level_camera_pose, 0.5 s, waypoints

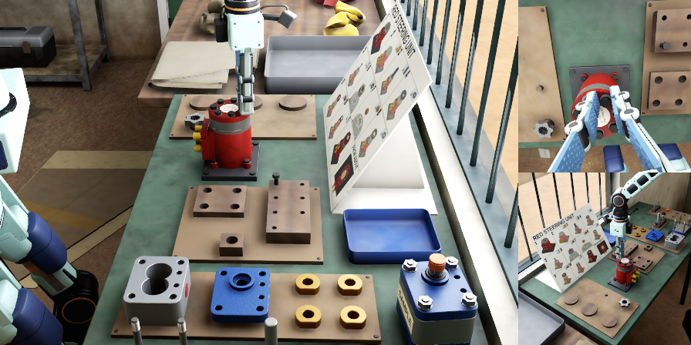R -39 559 1144, -1 100 0, 18 0 -98, 19. Base. Camera 1527, -1 53 85, 100 2 0
R490640536499600500518500402019 B500500500

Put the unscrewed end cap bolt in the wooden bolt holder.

R490640535500600501469501405005
